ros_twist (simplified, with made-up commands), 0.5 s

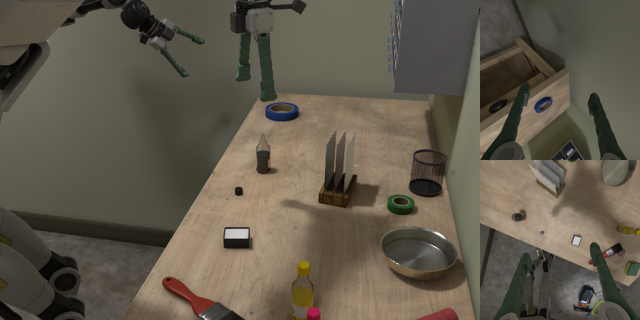R 582 -354 324, 0 0 -100, 0 -100 0, 124. L 655 415 177, 73 2 -68, 61 44 66, 124. Camera 202 -1286 670, 30 83 -46, 93 -36 -3

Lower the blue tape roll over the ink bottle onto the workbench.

right_twist: {linear: {x: 0.000, y: 0.000, z: 0.000}, angular: {x: 0.00, y: 0.00, z: 0.00}}
right_gripper: {position: 0.124}
left_twist: {linear: {x: 0.011, y: -0.016, z: 0.007}, angular: {x: 0.03, y: -0.02, z: -0.05}}
left_gripper: {position: 0.124}
